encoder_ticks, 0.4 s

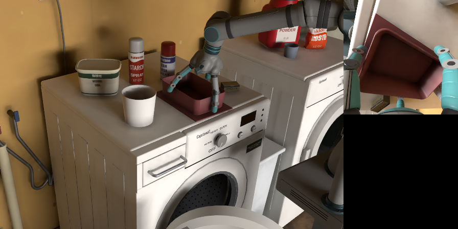R joints -36 4 15 90 -2 58 35, 536 282 1050, 20 10 -97, 98 4 21, 184, tips 0 -106 179, 92 52 179, -92 52 179. Camera -539 1138 1711, 72 -50 -49, -55 -83 4
1635,2090,2219,3076,2020,2706,2441,184,0,-106,179,92,52,179,-92,52,179

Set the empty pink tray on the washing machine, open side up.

1635,2089,2198,3049,2022,2756,2438,184,0,-121,170,104,60,170,-104,60,170
